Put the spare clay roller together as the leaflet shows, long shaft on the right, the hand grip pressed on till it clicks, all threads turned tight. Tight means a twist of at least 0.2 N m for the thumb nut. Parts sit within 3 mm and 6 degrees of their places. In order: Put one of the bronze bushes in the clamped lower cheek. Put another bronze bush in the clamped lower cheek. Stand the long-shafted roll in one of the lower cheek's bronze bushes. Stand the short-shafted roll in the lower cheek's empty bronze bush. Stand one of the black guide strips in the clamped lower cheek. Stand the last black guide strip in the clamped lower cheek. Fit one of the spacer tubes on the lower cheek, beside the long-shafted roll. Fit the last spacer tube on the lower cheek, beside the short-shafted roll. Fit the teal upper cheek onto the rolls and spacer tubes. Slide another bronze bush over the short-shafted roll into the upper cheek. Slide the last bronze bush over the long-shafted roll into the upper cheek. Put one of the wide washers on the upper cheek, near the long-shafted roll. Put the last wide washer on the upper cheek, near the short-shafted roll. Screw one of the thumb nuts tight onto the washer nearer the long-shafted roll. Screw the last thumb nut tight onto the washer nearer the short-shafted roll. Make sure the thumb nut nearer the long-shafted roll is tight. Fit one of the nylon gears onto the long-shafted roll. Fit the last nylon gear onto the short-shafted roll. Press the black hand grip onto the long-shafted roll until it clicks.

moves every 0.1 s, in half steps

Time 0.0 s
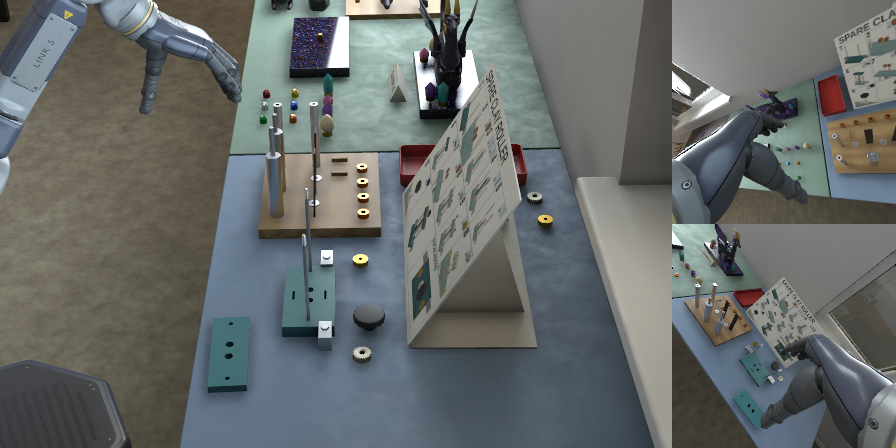C534 R444678588500600500592500540096t515488623i521606624m504606625r487607622l472604602e376682549 L460683703500600500408500460096t515512623i521394624m504394625r487393622l472396602e383670738

R497498502 L497498502
Lm500502500
Li498500500m500519499r500511501l500502501
Li496500500m500544485r500542494l502524507
Li495500500m501554462r502563467l506554496
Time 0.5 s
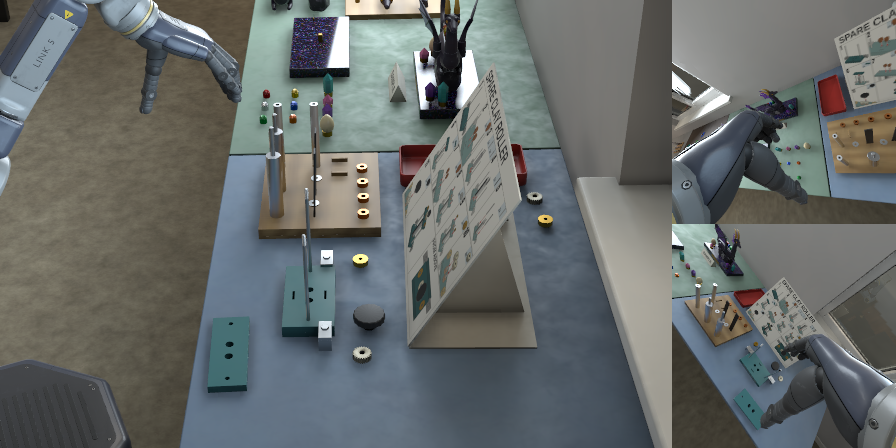C534 R444678588500600500592500540096t515488623i521606624m504606625r487607622l472604602e376682549 L460683703500600500408500460085t515512623i518395624m504429617r487424619l473412608e383670738

Lm502540457r503549448l507560468
Li498500500m502516470r502522458l505537455
Lm501504488l501510466
Lm500501494l500500486
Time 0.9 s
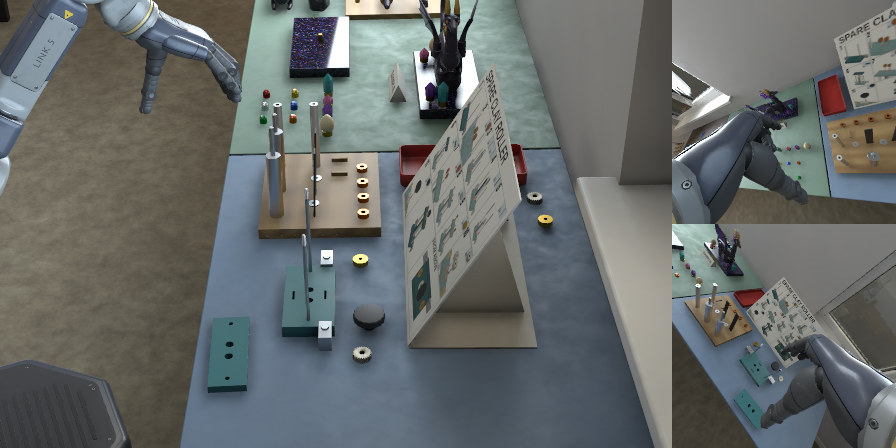C534 R444678588500600500592500540096t515488623i521606624m504606625r487607622l472604602e376682549 L460683703500600500408500460072t515512623i515395624m506456578r490461571l478462564e383670738

Lm500500495r500500498l500498495
Lr500499496l500499497 B503498496
Lm500500499r500499496l501500498 B511493487
B522486475
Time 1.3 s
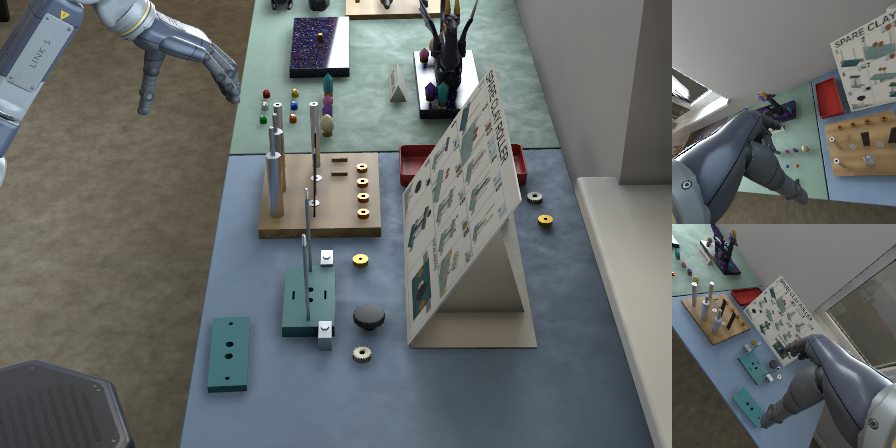C534 R444677585500600500593500537096t515488623i521606624m504606625r487607622l472604602e377682547 L464683699500600500407500463072t515512623i515394624m506456574r490460567l479461560e387670736

B533479463
B541474454
R507504496 L507504496 B546469447
B549467442
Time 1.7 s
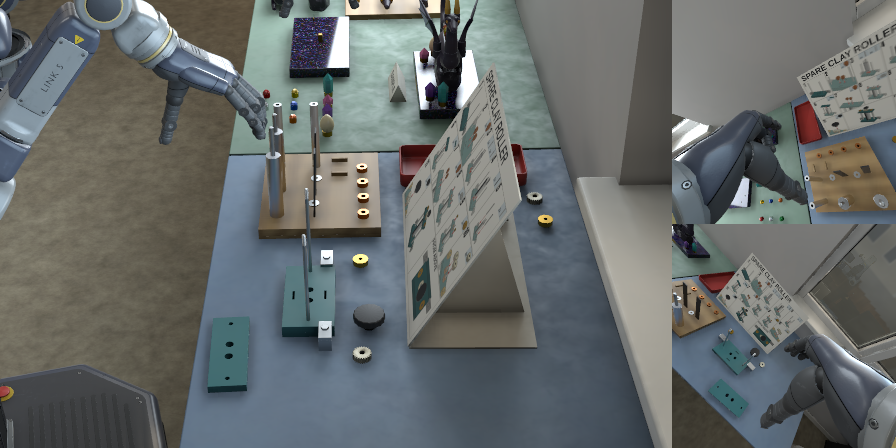C534 R456678562500600500597500523096t515488623i521606624m504606625r487607622l472604602e381682536 L491684672499600500403499477072t515512623i515394624m506456575r490460566l479461560e416670722

B550466441
B549467442
B546469446
B540473453
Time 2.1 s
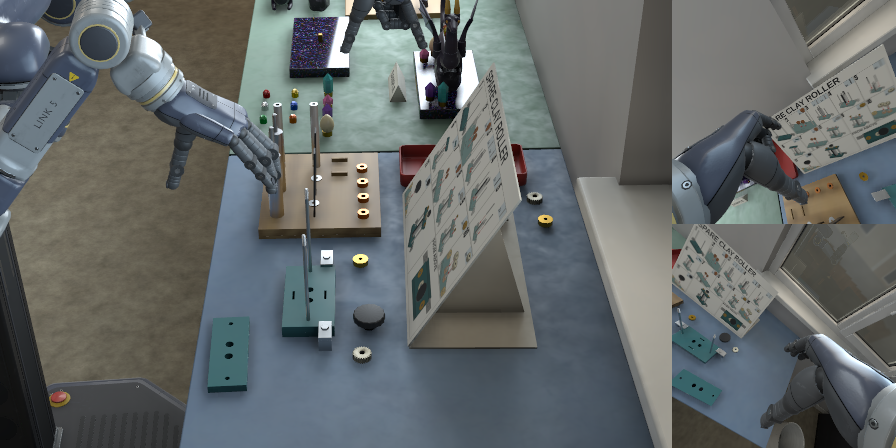C534 R461678533500600500600500506096t515488623i521606624m504606625r487607622l472604602e383682521 L515684635500600500400500494072t515512623i515394624m506456575r490460566l479461560e451670697

B532479463
B522486474
B512493486
hold
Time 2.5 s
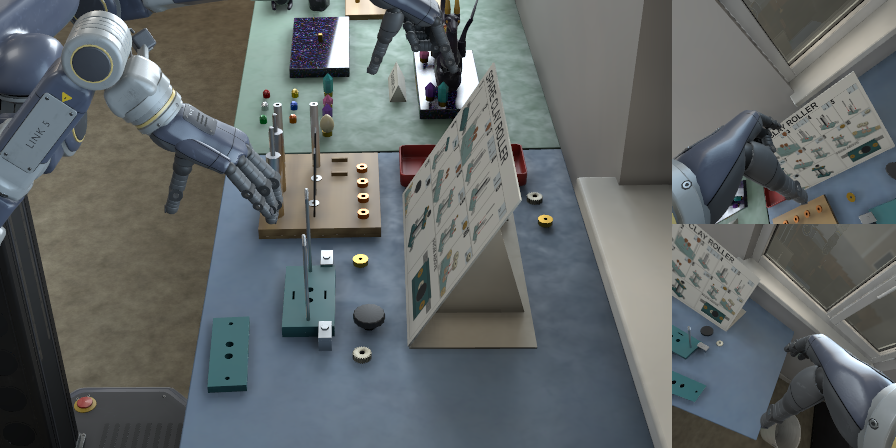C534 R462678521500600500600500499096t515488623i521606624m504606625r487607622l472604602e383682513 L523684620500600501400500501072t515512623i515394624m506456575r490460566l479461560e466670684

hold
hold
hold
hold
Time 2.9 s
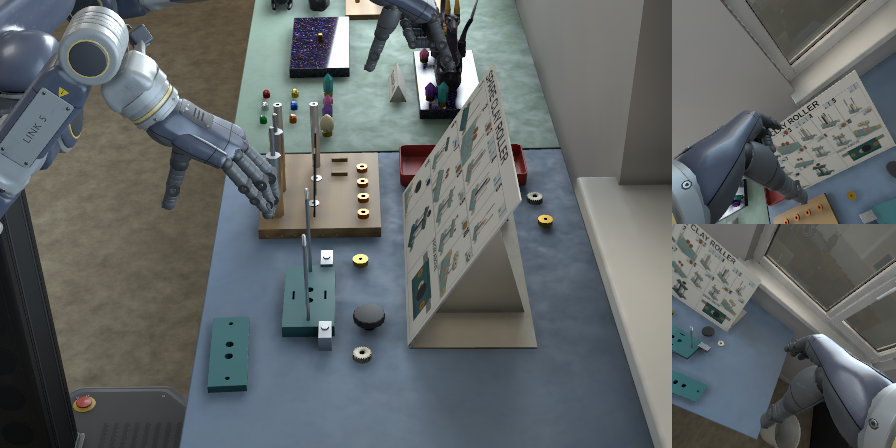C534 R461678522500600500600500499096t515488623i521606624m504606625r487607622l472604602e383682513 L522683621500600500400500500072t515512623i515394624m506456575r490460566l479461560e466670684

hold
hold
hold
hold
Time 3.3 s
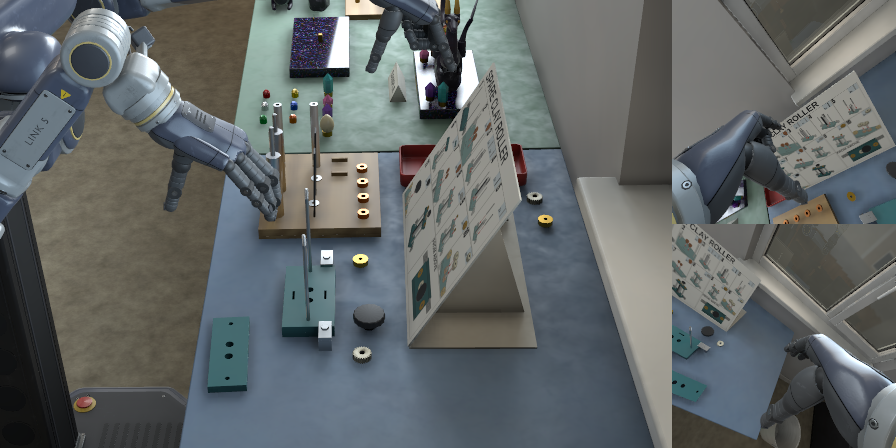C534 R461678522500600500600500499096t515488623i521606624m504606625r487607622l472604602e383682513 L522683621500600500400500500072t515512623i515394624m506456575r490460566l479461560e466670684

Le498484504
R500500500 Le496468512
Le493460516
Le491458515
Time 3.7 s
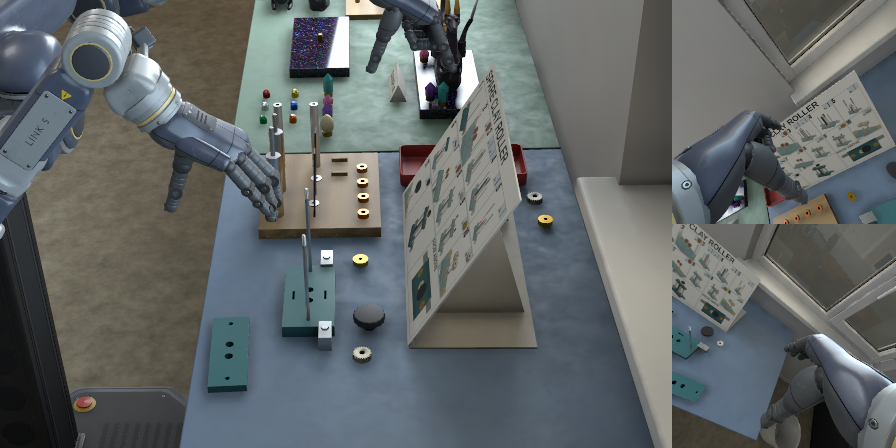C534 R462678522500600500600500499096t515488623i521606624m504606625r487607622l472604602e383682513 L523684621500600500400500500072t515512623i515394624m506456575r490460566l479461560e465664686

Le488460512
Le488460507
Le489468505
hold
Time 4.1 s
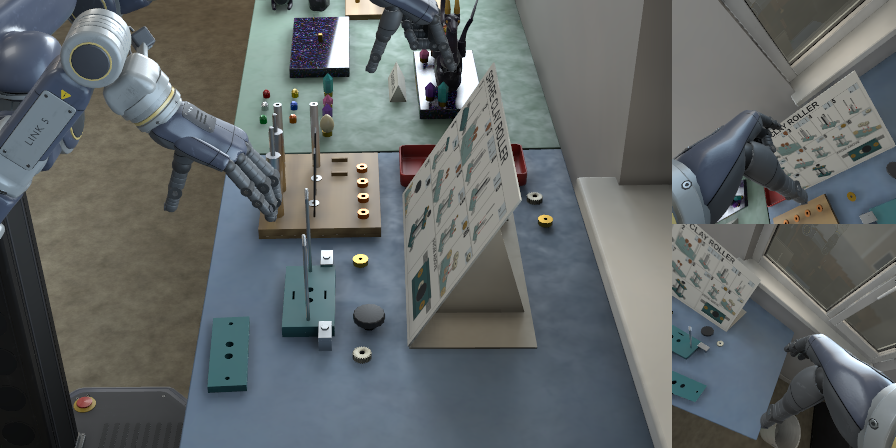C534 R462678522500600500600500499096t515488623i521606624m504606625r487607622l472604602e383682513 L522683621500600500400500500072t515512623i515394624m506456575r490460566l479461560e462656689

hold
hold
L495512508500498500500t500492502i500508502
L490526513500496500500t500488502i500511502
